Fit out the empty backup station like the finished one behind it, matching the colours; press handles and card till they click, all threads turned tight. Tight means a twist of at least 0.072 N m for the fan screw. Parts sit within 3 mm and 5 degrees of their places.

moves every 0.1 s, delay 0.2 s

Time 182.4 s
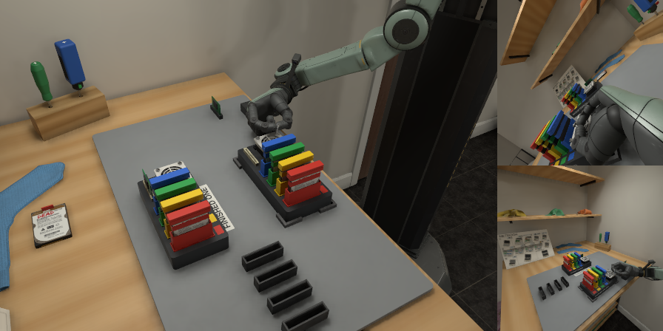C540 R517639446529508405404501471000t523546628i526563630m508553580r487550572e593588482

R499502501
R500503501
hold
R500502500
R500502500
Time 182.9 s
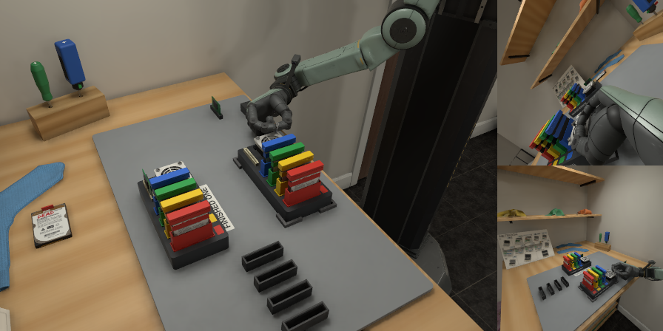C540 R517640446529508405404501471000t523546629i526563630m508553580r487550572e592588483

R500502500
hold
hold
hold
hold
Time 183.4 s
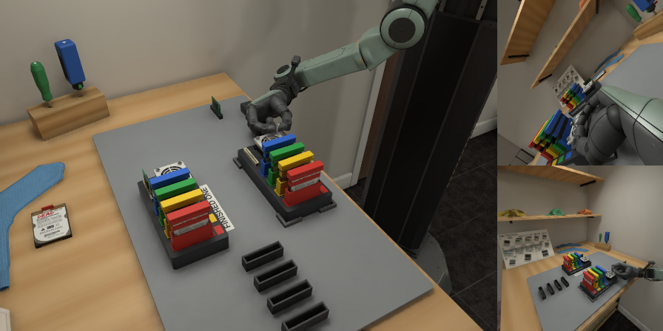C540 R517640446529508405404501471000t523546629i526563630m508553580r487550572e591588483

R500499500
R500499499
hold
hold
hold
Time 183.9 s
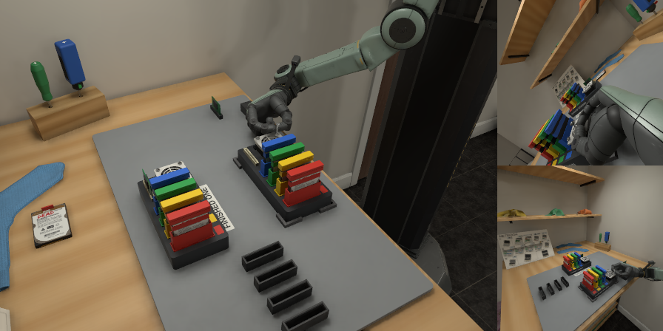C540 R517640446529508405404501471000t523546629i526563630m508553580r487550572e592588483

R501500499
hold
hold
R500500499
hold
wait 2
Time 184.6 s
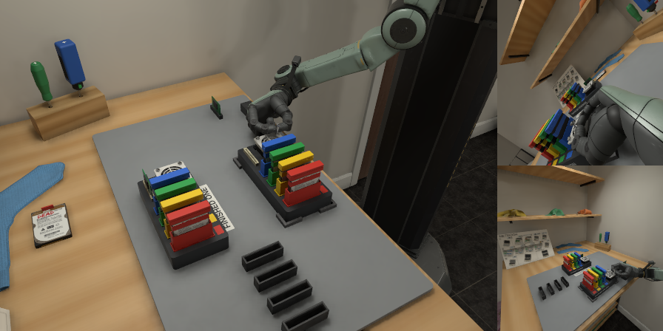C540 R517640446529508405404501471000t523546629i526563630m508553580r487550572e592588483

hold
hold
R499500499
R499501500
hold
R500502500
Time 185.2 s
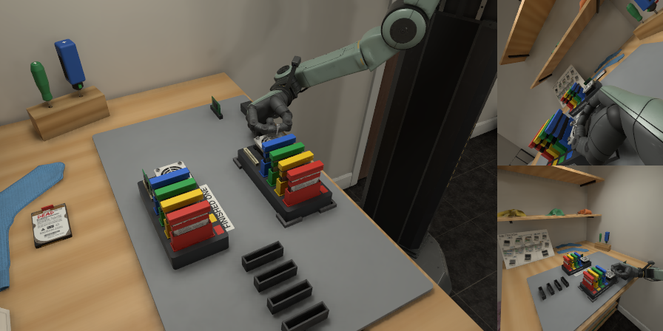C540 R517640445529508405404501471000t523546629i526563630m508553580r487550572e592588482

R501501500
hold
R500500500
hold
hold
hold
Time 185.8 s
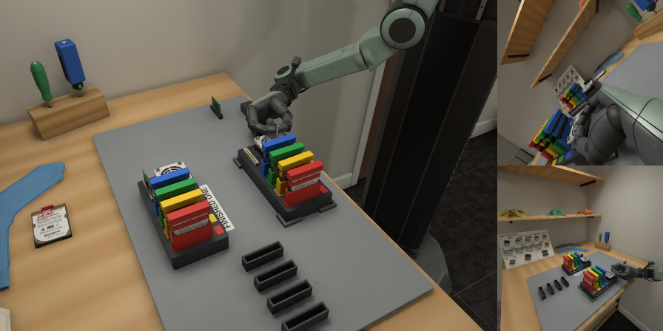C540 R517641445529508405404501471000t523546629i526563630m508553580r487550572e591588483

R500500501
hold
R500500502
hold
R499500501
hold
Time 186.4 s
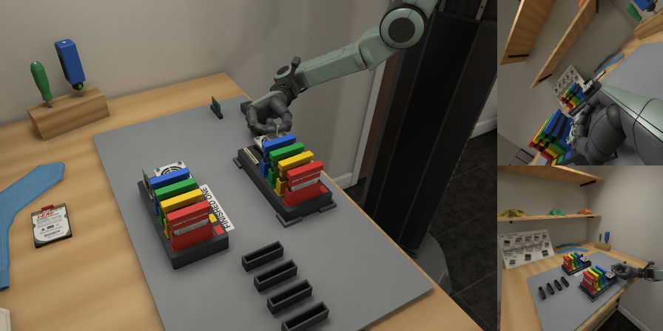C540 R517641446529508405404501471000t523546629i526563630m508553580r487550572e591588483

hold
hold
R500500501t500501500i500499499
R500500502t501500500i500499500
Rt500499500i500501500
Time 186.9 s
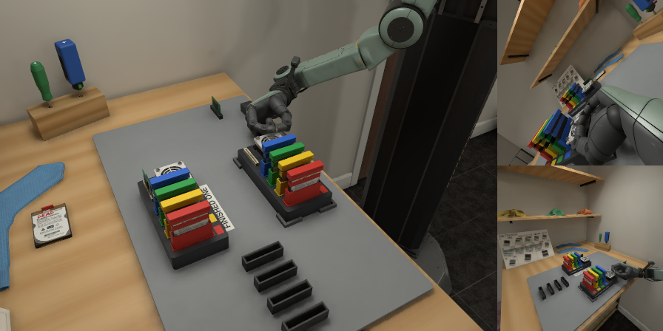C540 R517641446529508405404501471000t523546629i526563630m508553580r487550572e591588483

hold
Rt500498500i500502500
Rt499496500i499506500m500500503r500499503
Rt500493500i499509500m500500506r500499505
R500499500t500492500i499509500m500500507r500499506
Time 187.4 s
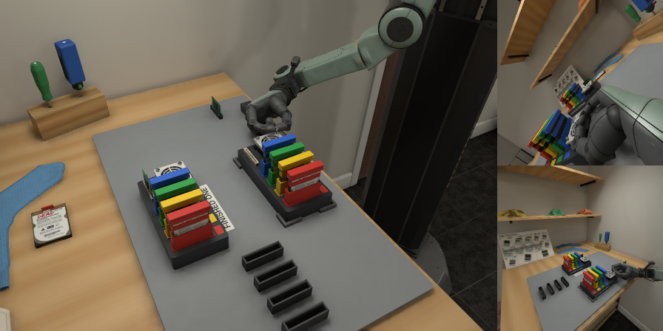C540 R517641447529508405404501471000t523545629i526564631m508553580r487550572e591588483

R499493500t500494500i499506500m500500505r500499505
R499487501t500498500m499500503
R500482501
R500478501t500501500m500500501
R499476502500500500500m500500501
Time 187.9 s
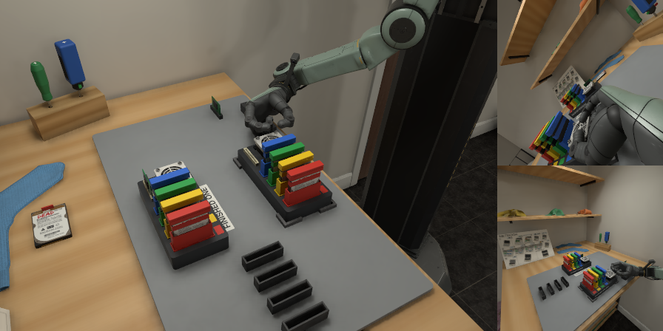C540 R516638447529508405404501471008t522537629i524575631m508552588r487548579e593588483

R499477502
R499480502
R500485501
R500492501
R500497500
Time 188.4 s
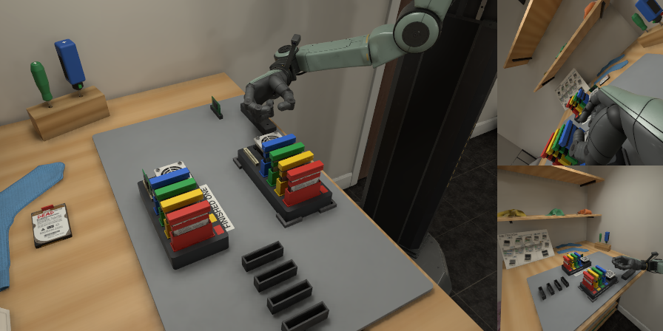C540 R516625448529509405404501471007t522537629i524575631m508552589r487548579e600589479

hold
hold
hold
Rt500496505i499505507m500500505
Rt500483516i499520517m499505525
Rt500469520i501537519m498531550
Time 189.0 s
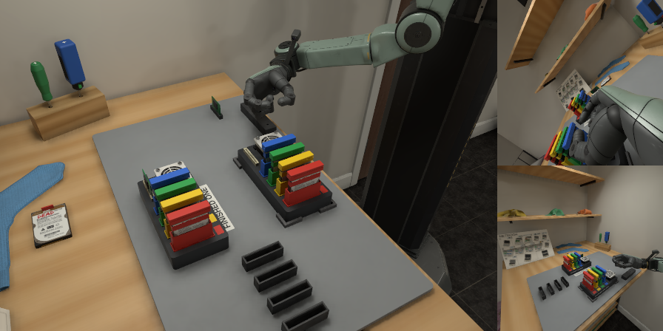C540 R516624448529508405404501471007t522537629i524575631m508552590r487548579e600589479

Rt499461514i504542510m500561553r500500501
Rt499468504i506525502m501565533
Rt498481499i506511499m502540510
Rt498490498i504504499m501520500
hold
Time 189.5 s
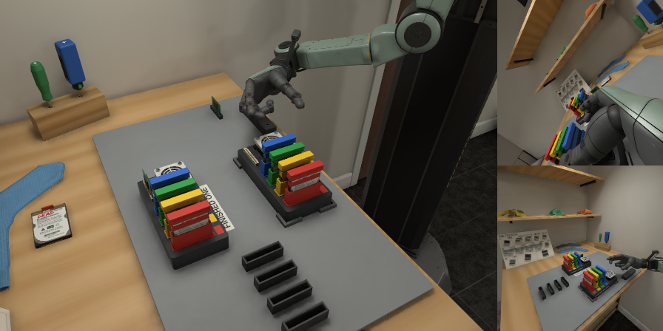C540 R516624448529508405404501471098t522496650i526621650m507606650r487548580e600589479

Rt499501500i501499500m501499500
R498497503503500501500t500505501i501494501m500492500
R495494507506500502500t500509501i500491501m500489500
R487493515513498505500t500510501i500490500m500489500
R479495523521497508500t500511500i500490500m500489500
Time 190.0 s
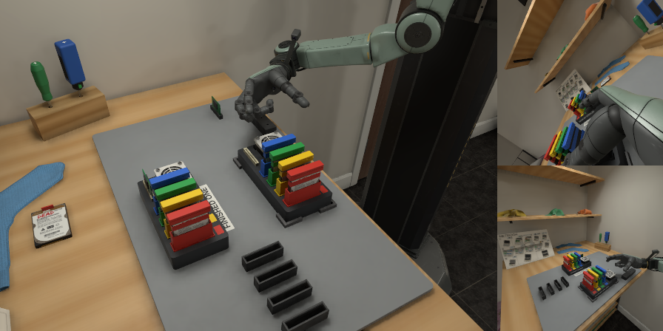C540 R516623448529510405404501471112t520490648i531622650m508620650r487548580e600589479

R474498529526497510500t499511500i500490500m500489500
R473501531528497511500t500510500i500490500m500489500
R473503531529497511500t500510500i500490500m500489500
R473505530529497512500t500510500i500490500m500489500
R473507529529497513500t500510500i500490500m500489500
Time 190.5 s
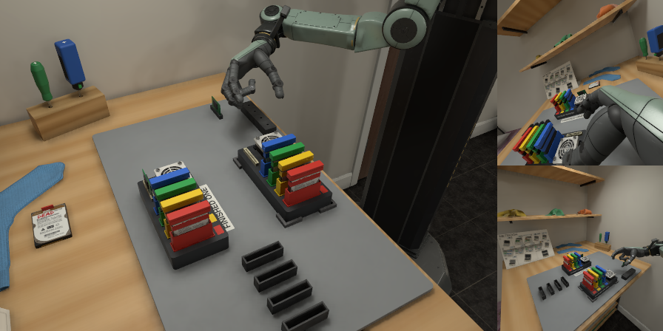C540 R503624464528555421406499466076t520507649i531604650m508601650r487548580e590588484

R474509529528497513500t500509500i500489500m500489500
R474511529528497514500t500510500i500489500m500489500
R475513528528497514500t500510500i500489500m500489500
R476515526527497514500t500510500i500489500m500495500
R478517524525497513500t500510500i500493500m500495500
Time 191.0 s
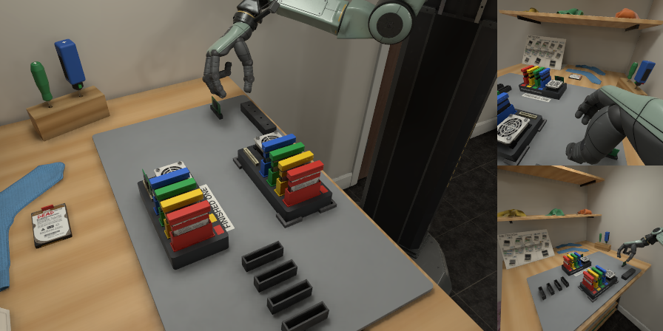C540 R489630480515590458408497460048t520521649i531589650m508586650r487548580e585586486

R484517518518498510500t500500499i500498499m500498499
R490516511511499507500t500504499i500496499m500495499r500500498
R496511506506499504500t500502500i500498500m500499500r499500500
Rt500504500
Rt500504500r500500501
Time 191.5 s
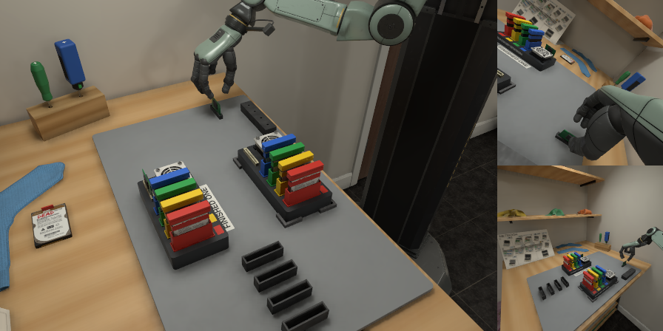C540 R478640494497600497411496454027t520531648i531578650m508576649r487548579e585587484

Ri500498499m500498499r500500499
Rt500499500i500500499m501500500r501500500
Rt499500500i500501500m500501500
R500502500t500501500i500499500m500499500
R499506501500501501500t500504500i500497500m500496500
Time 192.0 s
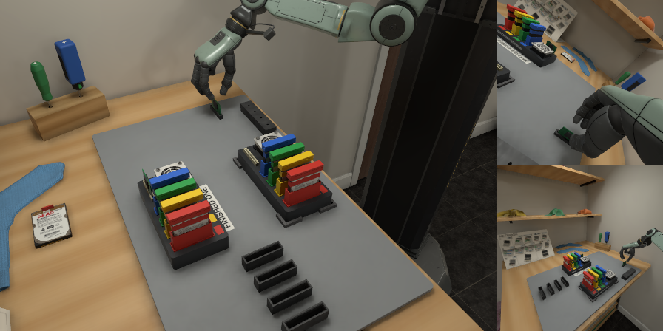C540 R478640494496600498412495454023t520534648i531576649m508576649r487548579e585587484

R498510501t500505500i500496500
R499513500i500497500m500496500
R500513500t500504500i500497500m500495500
R500512500t500504500i500496500
R501510500t500504500m500495500
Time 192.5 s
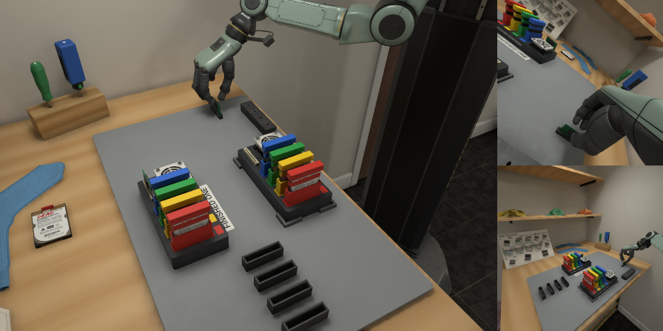C540 R477645494495600498411495454014t520539648i531573650m508572650r487548580e585587484

R500505500t500504500i500496500m500495500
Rt500504500i500496500m500495500
R500500500t500499500i500496500m500501500
Ri500496500m500501500
Rt500504499i500500499m500497499
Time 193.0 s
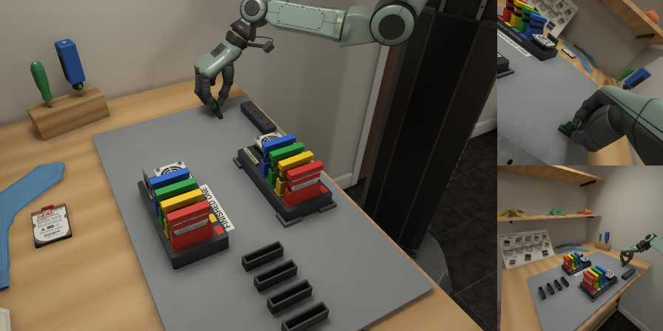C540 R477648494495600498411494454005t520543649i531567650m509566650r487548580e585587484

Rt501513497i499497499m499493498r500500498
R500499500t502520494i498494498m499490496r500500496
R500495500t502521493i498491497m499490495
R500488499m499489495r500500496
R501478498t502520493i498490496m499488495r500500497
